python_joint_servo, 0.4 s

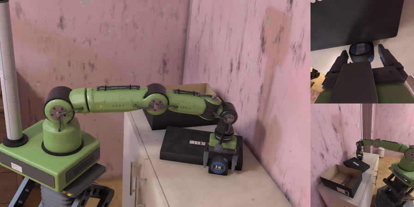R joints 57 78 1 30 2 72 -80, 333 -485 815, 0 1 -100, 37 -93 -1, 94. Torso joints 177. Camera -986 -923 1799, 77 42 -48, 51 -86 5
arm.servo_j([0.998, 1.358, 0.013, 0.532, 0.031, 1.255, -1.400])
arm.gripper.move(0.094)
torso.move(0.177)

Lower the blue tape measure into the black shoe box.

arm.servo_j([0.997, 1.368, 0.010, 0.522, 0.031, 1.253, -1.399])
arm.gripper.move(0.061)
